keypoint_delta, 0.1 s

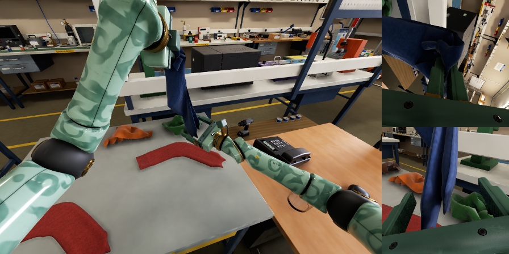R 3 365 475, -77 -2 64, 61 -32 73, 91. L -57 87 455, 15 42 89, 7 -91 42, 6. Base. Head -6 38. Camera 1321, 0 61 79, 100 0 0

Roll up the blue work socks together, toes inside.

R499499499503499504498502497 L500500500500504498500496502 B500500500 E500501
